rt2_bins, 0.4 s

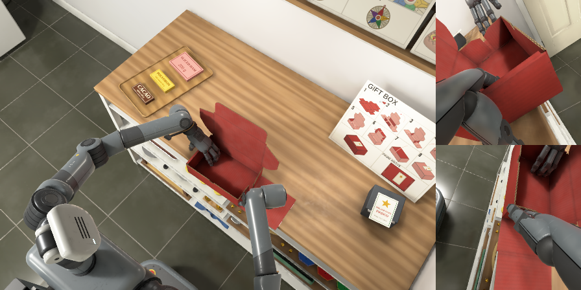R 527 -245 902, -18 -35 -92, 39 83 -39, 28, tips 60 103 74, 33 141 99, 6 153 102, -22 145 97. L 626 104 837, -2 -2 -100, -3 100 -2, 96, tips 16 11 122, 29 -104 124, 6 -105 124, -18 -104 121. Base. Camera 107 -406 2245, 37 30 -88, 59 -81 -3

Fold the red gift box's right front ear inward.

0 144 162 132 117 132 180 183 127 128 128 127 127 128 128 128 128 128 128 128 128 128 128 128 128 128 0 128 128 128 128 128 128 128 128 129 128 128 128 128 128 128
